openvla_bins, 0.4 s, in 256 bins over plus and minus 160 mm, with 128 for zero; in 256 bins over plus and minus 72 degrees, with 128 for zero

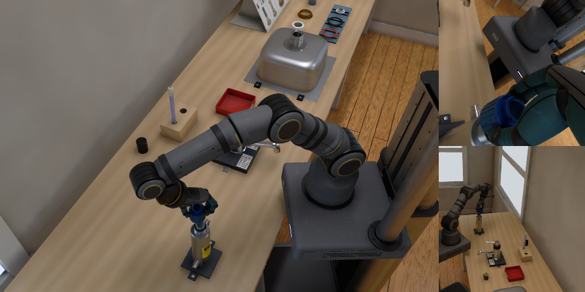R -55 163 1060, -1 65 76, 95 -22 20, 35, tips 13 15 104, 18 63 105, 3 62 105. Base. Camera 1138, 1 -66 -75

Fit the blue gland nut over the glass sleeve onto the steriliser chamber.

129 130 128 128 127 127 64 128 128 128 128 128 128 128 128 128 128 128 128
